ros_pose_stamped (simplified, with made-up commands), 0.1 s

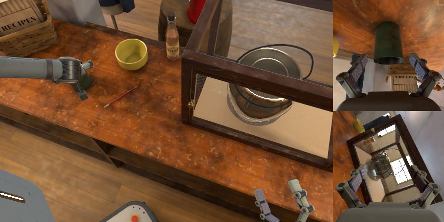R 533 -123 218, 31 94 11, 35 -22 91, 106. L 275 575 97, 5 61 -79, -100 9 0, 106. Camera 276 -101 878, 21 40 -89, 83 -56 -5
right_pose: {position: {x: 0.5329, y: -0.1229, z: 0.2181}, orientation: {x: -0.237, y: -0.624, z: -0.744, w: 0.036}}
right_gripper: {position: 0.1059}
left_pose: {position: {x: 0.2748, y: 0.5753, z: 0.0971}, orientation: {x: -0.640, y: 0.698, z: 0.217, w: 0.236}}
left_gripper: {position: 0.1060}

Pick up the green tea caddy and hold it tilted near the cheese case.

right_pose: {position: {x: 0.5330, y: -0.1229, z: 0.2180}, orientation: {x: -0.237, y: -0.623, z: -0.744, w: 0.036}}
left_pose: {position: {x: 0.2769, y: 0.5948, z: 0.0702}, orientation: {x: -0.639, y: 0.698, z: 0.216, w: 0.238}}
